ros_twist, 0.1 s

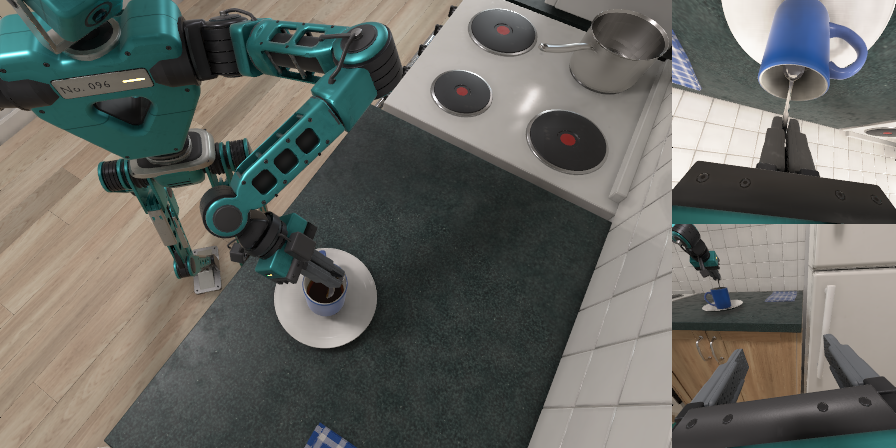R 411 -323 104, 59 80 -12, 81 -58 13, 94. L 490 323 154, 38 65 -66, -87 50 0, 8. Camera 691 279 775, -42 10 -90, 21 98 1

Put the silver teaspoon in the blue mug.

right_twist: {linear: {x: 0.000, y: 0.000, z: 0.000}, angular: {x: 0.00, y: 0.00, z: 0.00}}
right_gripper: {position: 0.094}
left_twist: {linear: {x: 0.001, y: 0.001, z: -0.067}, angular: {x: 0.00, y: 0.00, z: 0.00}}
left_gripper: {position: 0.000}
